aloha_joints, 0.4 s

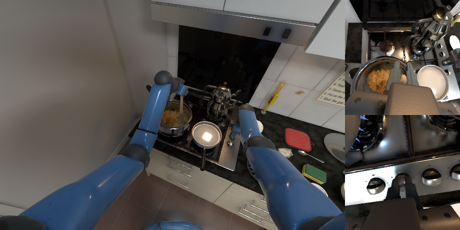R joints 17 46 29 0 -75 -83, 637 -384 87, -1 0 -100, 91 -41 -1, 16. L joints -19 41 78 15 -79 -18, 727 -60 365, 52 -44 -74, -64 -77 1, 14. Torso joints 839. Base. Head 0 50. Camera 107 1 911, 64 0 -77, 0 -100 0
[-0.325, 0.721, 1.366, 0.254, -1.385, -0.321, 0.15, 0.294, 0.807, 0.498, 0.003, -1.315, -1.440, 0.17, 0.839, 0.000, 0.000, 0.000, 0.001, 0.872]

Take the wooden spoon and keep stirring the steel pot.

[-0.326, 0.723, 1.362, 0.253, -1.382, -0.322, 0.00, 0.295, 0.817, 0.478, 0.001, -1.300, -1.436, 0.00, 0.839, 0.000, 0.000, 0.000, 0.004, 0.871]
